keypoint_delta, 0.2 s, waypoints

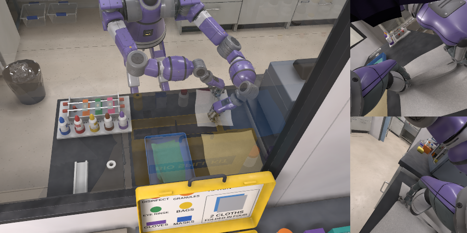R 261 1154 1136, 1 100 0, 100 -1 9, 0, tips 16 48 120, 23 59 125, 5 55 124, -10 43 56. L 266 1154 979, 0 100 0, 100 0 9, 0, tips 15 -58 120, 22 -68 125, 4 -72 124, -13 -70 121. Base. Camera 1169, 4 76 64, 100 -5 0

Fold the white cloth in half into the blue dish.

R491469498495501500504501501t501514493i499488496m500490495r500499500 L499470500501500499501500499t503484492i499515496m500503500r500501500 B501500500
